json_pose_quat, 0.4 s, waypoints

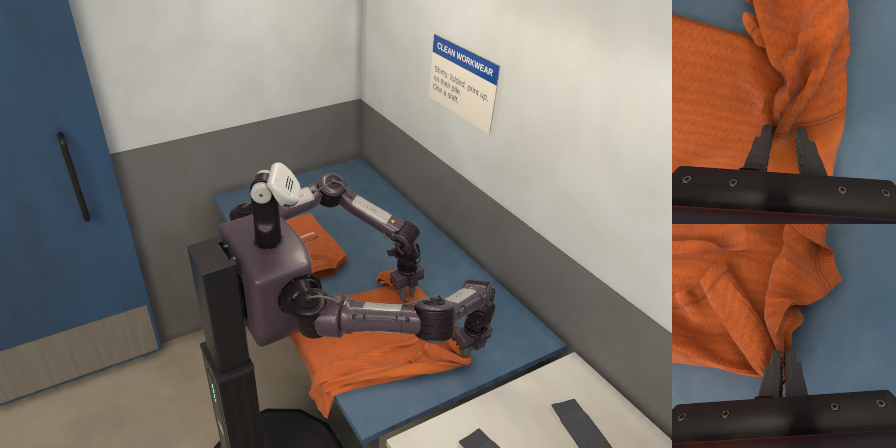R 561 -287 843, 1 17 -98, 100 -1 1, 3. L 562 34 822, 7 0 -100, 100 -1 7, 26. Base. Camera -373 -1196 2237, 38 72 -58, 88 -48 -1
{"right": {"position": [0.561, -0.287, 0.843], "rotation": [0.059, -0.709, -0.700, -0.064], "gripper": 0.003}, "left": {"position": [0.562, 0.034, 0.822], "rotation": [0.022, 0.710, 0.703, 0.024], "gripper": 0.026}, "base": [0.000, 0.000, 0.000]}

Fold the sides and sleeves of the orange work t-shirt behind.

{"right": {"position": [0.561, -0.287, 0.842], "gripper": 0.001}, "left": {"position": [0.560, 0.034, 0.823], "rotation": [0.024, 0.710, 0.703, 0.025], "gripper": 0.017}}
